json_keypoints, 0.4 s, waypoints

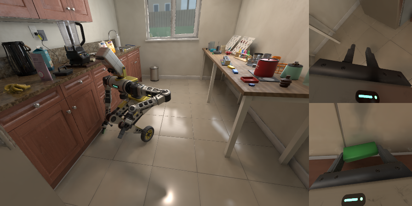R 177 -430 31, 33 -31 -89, 69 72 1, 94. L 429 444 621, 82 21 -53, -21 -75 -63, 32. Base. Camera 763 1056 1247, -66 -57 -50, -64 77 -4
{"right": {"points": [137.2, -392.7, 137.9, 137.8, -471.2, 30.6, 216.9, -388.6, 31.6]}, "left": {"points": [330.4, 418.3, 684.4, 423.6, 424.3, 604.7, 434.4, 463.6, 637.4]}, "base": [0.0, 0.0, 0.000]}

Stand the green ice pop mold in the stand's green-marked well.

{"right": {"points": [137.3, -393.0, 140.2, 140.6, -470.5, 33.8, 215.8, -392.3, 34.5]}, "left": {"points": [330.1, 419.0, 683.6, 423.4, 424.8, 603.9, 434.2, 464.2, 636.6]}, "base": [-14.7, 0.0, -0.019]}
